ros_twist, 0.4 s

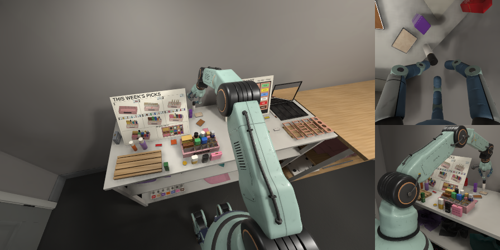R 739 -37 119, 39 11 -91, 88 23 41, 35, tips 0 -26 146, 22 13 147, -22 13 146. Base. Camera 48 191 693, 62 -16 -77, -25 -97 0

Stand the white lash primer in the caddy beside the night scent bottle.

twist: {linear: {x: -0.002, y: 0.003, z: -0.055}, angular: {x: 0.00, y: 0.00, z: 0.00}}
gripper: {position: 0.035}
thumb: {thumb_x: 0.000, thumb_y: 0.000, thumb_z: 0.000}
index: {index_x: 0.000, index_y: 0.000, index_z: 0.000}
middle: {middle_x: 0.000, middle_y: 0.000, middle_z: 0.000}
cmd_vel: {linear: {x: 0.000, y: 0.000}, angular: {z: 0.000}}
